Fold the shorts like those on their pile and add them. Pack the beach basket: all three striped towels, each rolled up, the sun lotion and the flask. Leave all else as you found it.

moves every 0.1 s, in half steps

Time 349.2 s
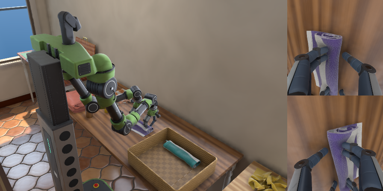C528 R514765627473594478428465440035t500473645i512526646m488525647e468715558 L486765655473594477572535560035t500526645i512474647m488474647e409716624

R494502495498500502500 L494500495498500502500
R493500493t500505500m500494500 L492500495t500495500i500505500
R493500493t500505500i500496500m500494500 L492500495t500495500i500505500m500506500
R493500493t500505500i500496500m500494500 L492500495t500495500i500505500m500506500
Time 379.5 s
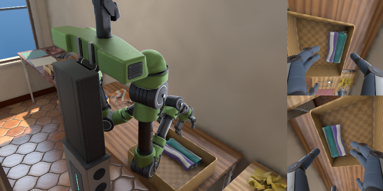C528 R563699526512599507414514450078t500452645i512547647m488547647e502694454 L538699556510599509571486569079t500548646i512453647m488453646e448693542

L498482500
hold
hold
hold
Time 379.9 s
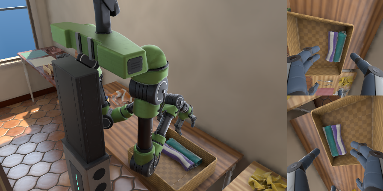C528 R563697526512599507414514450078t500452645i512547647m488547647e502691453 L538697556510599509571486569079t500548646i512453647m488453646e447690543

B500501500
B501505500
B501510500
B502517500
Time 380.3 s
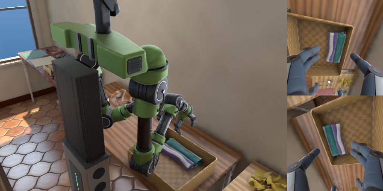C528 R562697528512599507414514450078t500452645i512547647m488547647e501691454 L537697558510599510571486569079t500548646i512453647m488453646e446690544

B502523500
B504529500
B504535500
B505540500
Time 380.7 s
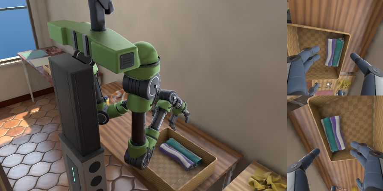C528 R555697539512599507414514450078t500452645i512547647m488547647e495691464 L530697569510599509571486569079t500548646i512453647m488453646e440690554

B505545500
B506549500
B506554499
B507559499
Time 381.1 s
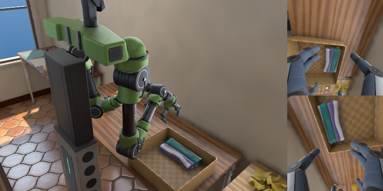C528 R543697556512599507414514450078t500452645i512547647m488547647e483691481 L519697586510599509571486569079t500548646i512453647m488453646e429690570

B507563500
B507566500
B508568500
B508571500
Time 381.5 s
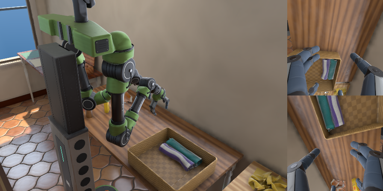C528 R528697579512599507414514450078t500452645i512547647m488547647e469691503 L503697609510599509571486569079t500548646i512453647m488453646e414690593

B509574500
R498498500 B509575499
B509576499
B508577500
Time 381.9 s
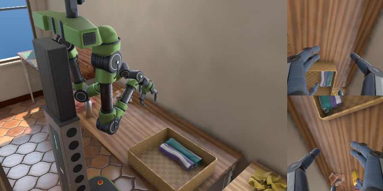C528 R513697602512599507414514451078t500452645i512547647m488547647e452691529 L488697632510599509571486569079t500548646i512453647m488453646e397690618

B509577500
B509576500
B509575500
B508575500
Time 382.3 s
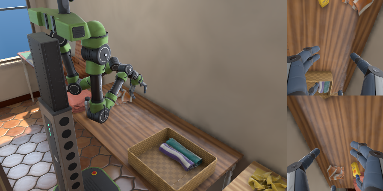C528 R493697632512599507414514451078t500452645i512547647m488547647e434691555 L469697662510599509571486569079t500548646i512453647m488453646e380690645

B508573499
B508570499
B508567500
B508564500
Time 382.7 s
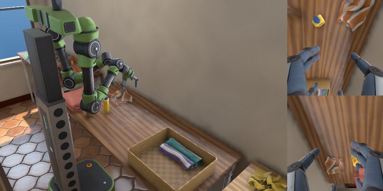C528 R477696656512599507414514451078t500452645i512547647m488547647e418691580 L452697686510599509571486569079t500548646i512453647m488453646e364690670

B507561500
B506557500
B506552500
B506547500
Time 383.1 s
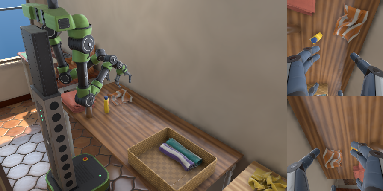C528 R465696675512599507414514451078t500452645i512547647m488547647e405691600 L440697705510599509571486569079t500548646i512453647m488453646e351690690

B505542500
B504538500
B503532499
B503526500
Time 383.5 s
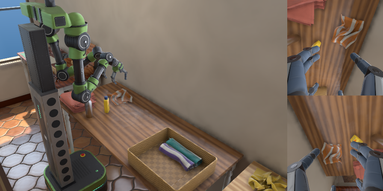C528 R456696688512599507414514451078t500452645i512547647m488547647e396691613 L432697718510599509571486569079t500548646i512453647m488453646e342690703

B502520500
B502514500
B501508500
hold
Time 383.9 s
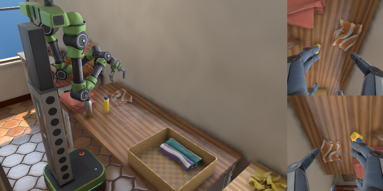C528 R454696692512599507414514451078t500452645i512547647m488547647e392691618 L429697722510599509571486569079t500548646i512453647m488453646e338690708

hold
hold
hold
hold
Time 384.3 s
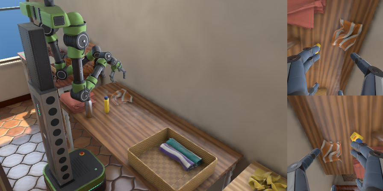C528 R454697691512599507414514451078t500452645i512547647m488547647e392691618 L429697721510599509571486569079t500548646i512453647m488453646e338690708

hold
R489504509500498500500t500508500i500493500m500493500 L495506512t500493500i500508500m500508500
R482510518500496502500t500512500i500488500m500488500 L494514521498502502500t500488500i500512500m500513500
R471522531498494502500t500512500i500488500m500488500 L492526539t500488500i500512500m500513500
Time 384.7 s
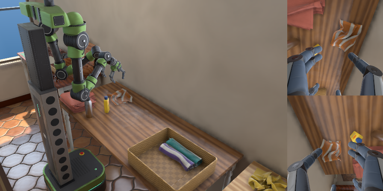C528 R452698693512599507415514450062t500460645i512539647m488539647e392691618 L429698724509599509572487568062t500540646i512461647m488461646e338690709

R464528540498492504500t500512500i500488500m500488500 L491536551498504504500t500488500i500512500m500512500
R459536546496492504500t500512500i500488500m500488500 L490542559498504504500t500488500i500512500m500512500
R459540548497490506500t500512500i500488500m500488500 L489546561496504504500t500488500i500512500m500512500
R459544546497490506500t500512500i500488500m500488500 L490550557496502504500t500487500i500512500m500512500
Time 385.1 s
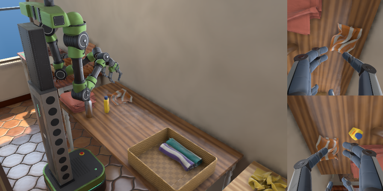C528 R446703701509599506417511445034t500474646i512525647m488525647e394691619 L428705733507600507574490567034t500526646i512475647m488475646e334690710

R461544542497490506500t500512500i500487500m500488500 L492550555496502504500t500487500i500512500m500511500
R464546538498490504500t500512500i500487500m500488500 L493552551498504504500t500488500i500512500m500511500
R468548535498490504500t500504499i500497499m500496499 L495550550498504504500t500496498i500503499m500503499
R473550531498490504500t500511496i500491497m500490497 L497552546498504504500t500489495i500509497m500509497
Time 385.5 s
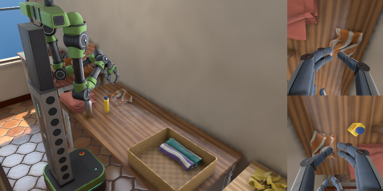C528 R441711707506600504420508440011t500486645i512514646m488514646e394691620 L427713742505600504575493566012t500514645i512485646m488485646e332691711

R475550528497490506500t500503499i500497499m500497499 L500554542498504504500t500498500i500502500m500501500
R480552522497492506500t500510496i500491497m500492497 L502556536498504504500t500491497i500508498m500506498
R482554518497492506500t500498502i500500501m500501501 L503556532498504502500t500486494i500512495m500511496
R487556513498494504500t500502500i500498500m500498500 L505556529498502502500t500503502i500500501m500500501
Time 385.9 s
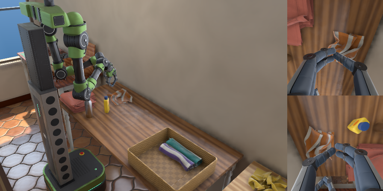C528 R438720711503600502423504437000t500492643i512509645m488509645e395691621 L427723748503600503577496564000t500503641i512494643m488493643e332691711

R489558511t500495503i500503502m500503502 L505558527t500502502i500500501m500499501
R489562507 L507560525498500502500t500509504i500495503m500496503
R489564507500500502500 L507562525t500505502
R489566505 L508562523
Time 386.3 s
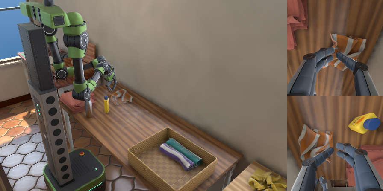C528 R436730713502600502423503436005t500488645i512511646m488511646e395691620 L428733752502600501577498564005t500511645i512490646m488489646e333691712

R491568505498500502500 L508564521
R492572503 L508564519500500500500
R492574503498500502500 L508566519498500502500
R494576503 L508568517
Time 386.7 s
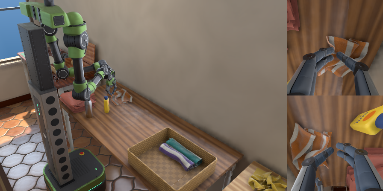C528 R435742714501600500423501436006t500488646i512511646m488511646e395691620 L430744756501600500577499564006t500512645i512489647m488489647e335690713

R494576501500500502500 L508568515
R496566500 L509558511
R496552498 L507546507500500500500
R498532498 L504528502
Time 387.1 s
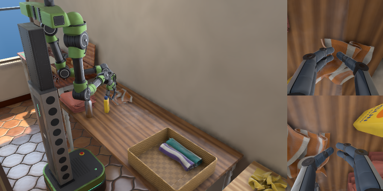C528 R434753714500600500423500436006t500488646i512511646m488511646e395691620 L432753758500600500577500564006t500512645i512489647m488489647e338690714

hold
hold
hold
hold
R498502500 L500504502
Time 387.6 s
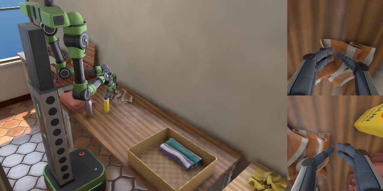C528 R434754714500600500423500436006t500488646i512511646m488511646e395691620 L432754758500600500577500564006t500512645i512489647m488489647e338690714

R498506500 L501510506
R500514500 L501518510
R500518498 L501524510
R502522498 L499526510
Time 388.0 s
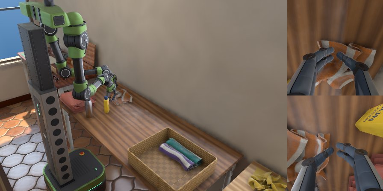C528 R434756714500600500423500436006t500488646i512511646m488511646e395691621 L432757760500600500577500564006t500512645i512489647m488489647e339690715

R500524498 L497526508
R502524500 L498526504
R502524502 L496524500
R504526504 L492524495
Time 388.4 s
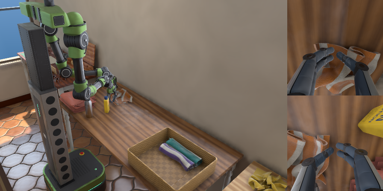C528 R435760714500600500423500436006t500488646i512511646m488511646e395691621 L432761760500600500577500564006t500512645i512489647m488489647e340690715

R507526507 L489522493
R511524509 L485518488
R513518509 L483514486
R515510512 L480508484
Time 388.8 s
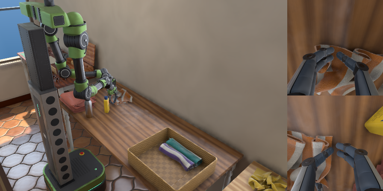C528 R437764716500600500423500436006t500488646i512511646m488511646e396691624 L430765759500600500577500564006t500512645i512489647m488489647e339690715

R515506512 L478504482
R515504514 L476502479
R515504514 L474502477
R517502514 L472502477
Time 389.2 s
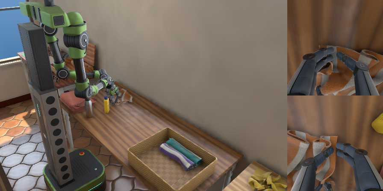C528 R439765718500600500423500436006t500488646i512511646m488511646e397691627 L427765756500600500577500564006t500512645i512489647m488489647e335690713

R517500514 L474502477
R515502512 L476502479
R511504509 L480504482
R507508507 L483508486
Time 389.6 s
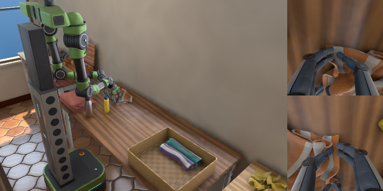C528 R442766720500600500423500436006t500488646i512511646m488511646e398691630 L422766752500600500577500564006t500512645i512489647m488489647e330691711

R504512502 L489510491
L492508495
hold
hold
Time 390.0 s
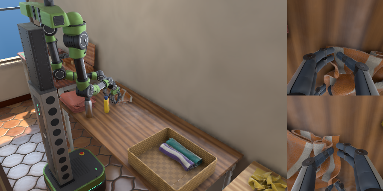C528 R442767720501600500423501436005t500489645i512511646m488511646e398691631 L422767752501600500577499564005t500512645i512490646m488490646e329691711

hold
R496504496 L492504497m500498501
R495504493 L486504497
R489504491t500498501 L478504498i500498501m500497501
R485504486m500500501 L472504497
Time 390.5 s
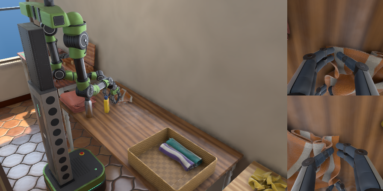C528 R442767720501600500423501436005t500488645i512510646m488511646e398691630 L421767752501600500577499564005t500512645i512490646m488490646e328691710

R482504484i500501501 L468504499
R482504482 L466504498i500497501m500497501
R482504482i500502501 L466504498
R480504482 L466504498m500497501
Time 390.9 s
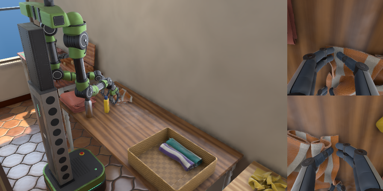C528 R440767718501600501423501436005t500487646i512510646m488510646e397691628 L417767752501600500577499564005t500512645i512490646m488490646e324691709

R480504482i500503501m500502501 L466504500
R480504482 L466504500
R480504482m500503501 L466504500
R480504482 L466504500
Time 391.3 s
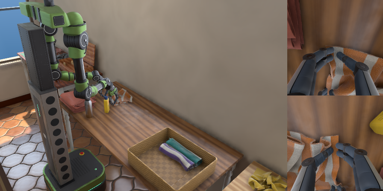C528 R437767716501600501423501436005t500487646i512510646m488510647e396691625 L411767752501600500577499564006t500512645i512489646m488489646e320691707

R478504482i500504502 L466504502m500497502
R478504482i500504501 L468504503
R480504484t500500499m500502500 L472506503i500497501
R483504486i500504501m500500499 L476506501
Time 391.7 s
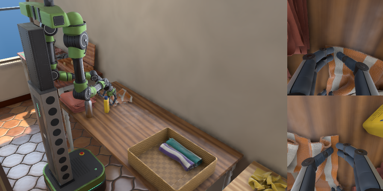C528 R434767714501600500423501436006t500488646i512510646m488512647e395691622 L407767752501600500577499564006t500512645i512489646m488490647e317690705

R489504489
Rm500499500
Rt500501499i500500501m500498499 L492504499m500496501
Rt500505498i500496499m500495498 Lt500500501
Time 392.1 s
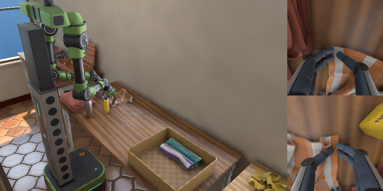C528 R433767713501600500423501436006t500488645i512510646m488511647e395691621 L405767752501600500577499564006t500512645i512489647m488490647e316690704

Rt500509497i500493498m500492497
Rt500509496i500493497m500493497 Li500498501
Rt500506498m500495498 L496506498
Rt500501500i500499500m500498500 Lt500501500
Rt500499502i500501501m500500501
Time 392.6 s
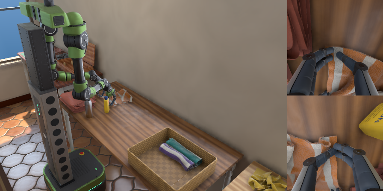C528 R433767712500600500423500436000t500495642i512505644m488505644e395691621 L405767753501600500577499564006t500512646i512489647m488489647e316690704

R498498500t500498501m500501501
R500492500t500493502i500507501m500507501
R500486500t500483503i500516502m500516502 Lt500501500
R502476502t500479503i500522502m500521502
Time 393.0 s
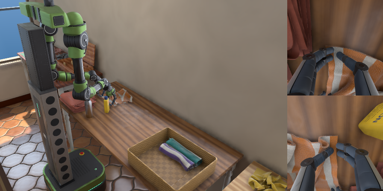C528 R433766712501600500423500436014t500484645i512514646m488515646e395691621 L405767753501600500577499564006t500512645i512489647m488489647e316690704

R502470502t500483501
R506466505
R509466507
R517468514
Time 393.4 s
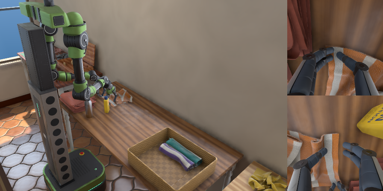C528 R434761713500600500423500436039t500471645i512528647m488528647e395691621 L405767753501600500577499564006t500512645i512489647m488489646e316690704

R520474518 Li500499501
R526484521
R526498521
R524510519
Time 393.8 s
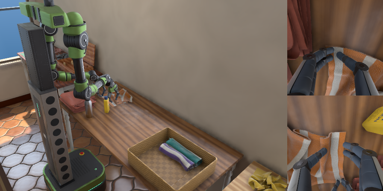C528 R438759717500600500423500436040t500471645i512528647m488528647e396691624 L405767753501600500577499564006t500512645i512489647m488489646e316690704

R518518516 Lt500501500
R511526509
R506530505 Lm500497502
R500530500
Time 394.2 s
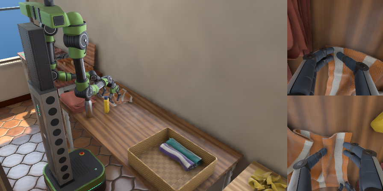C528 R440763719500600500423500436040t500471645i512528647m488528647e397691628 L405767753501600500577500564006t500512645i512489647m488489647e316690704

R500524500 Lt500501501
R498514500 Li500498500
Lm500497501
R498502500
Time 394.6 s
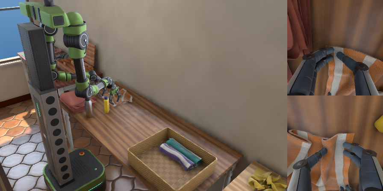C528 R440766719501600500423500436040t500471645i512528647m488528647e397691628 L405767753501600500577500564006t500512646i512489646m488489647e316690704

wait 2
Ri500501500
R500502498509500491500t500490501i500509500m500509500 Li500499501
R500504498516500482500t500479500i500517500m500518500
R500506500516500482500t500468498i500524499m500524499
